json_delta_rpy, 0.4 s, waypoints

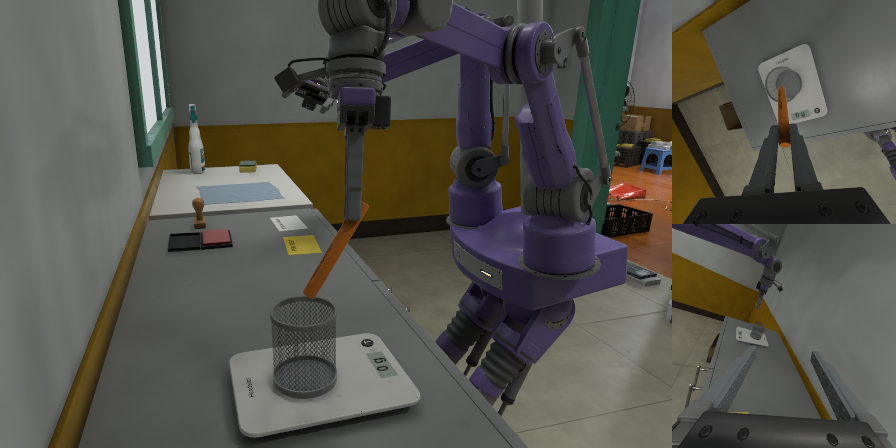R 445 -76 1179, 39 91 -12, 87 -32 37, 80. L 510 499 1085, 8 21 -98, -22 -95 -22, 15. Camera 681 1048 1246, -25 -92 -30, -96 26 0

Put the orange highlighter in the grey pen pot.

{"right": {"position": {"x": -0.1, "y": 0.0, "z": 0.1}}, "left": {"position": {"x": 20.9, "y": 4.7, "z": -48.3}, "rotation": {"roll": -2.6, "pitch": 5.5, "yaw": -0.2}, "grip": 0.00}}
